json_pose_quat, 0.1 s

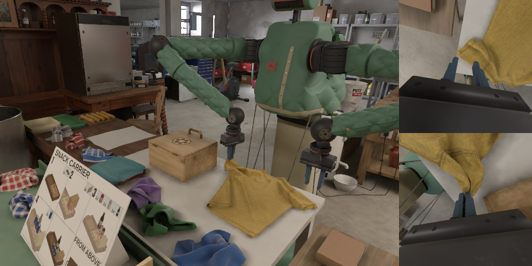R 454 -7 64, -1 -6 -100, 99 -12 0, 3. L 443 407 109, 0 0 -100, 15 -99 0, 34. Camera 1326 798 616, -60 -72 -35, -77 64 2
{"right": {"position": [0.454, -0.007, 0.064], "rotation": [0.018, 0.747, 0.664, -0.023], "gripper": 0.003}, "left": {"position": [0.443, 0.407, 0.109], "rotation": [0.002, 0.997, 0.074, -0.001], "gripper": 0.034}}

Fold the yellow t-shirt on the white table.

{"right": {"position": [0.456, -0.017, 0.044], "rotation": [0.039, 0.746, 0.663, -0.045], "gripper": 0.002}, "left": {"position": [0.443, 0.408, 0.109]}}
